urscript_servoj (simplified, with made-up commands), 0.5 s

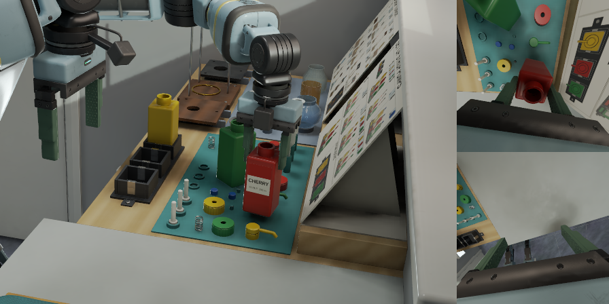R joints 139 53 -86 109 -70 106 -121, 444 -264 308, 0 0 -100, 0 -100 0, 110. L joints 123 18 -102 63 100 -84 130, 628 133 131, 0 1 -100, 100 -7 0, 57. Torso joints 407. Base. Camera 887 -1062 717, -24 87 -43, 95 30 6
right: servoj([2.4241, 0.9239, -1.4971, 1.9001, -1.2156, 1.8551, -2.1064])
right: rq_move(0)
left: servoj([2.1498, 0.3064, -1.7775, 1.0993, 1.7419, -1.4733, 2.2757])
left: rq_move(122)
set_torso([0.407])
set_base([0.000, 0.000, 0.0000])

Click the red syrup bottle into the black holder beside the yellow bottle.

right: servoj([2.4203, 0.9248, -1.4992, 1.9011, -1.2179, 1.8522, -2.1074])
left: servoj([2.2569, 0.6053, -1.7603, 1.6528, 1.7530, -1.4927, 2.0408])
left: rq_move(146)
set_torso([0.408])
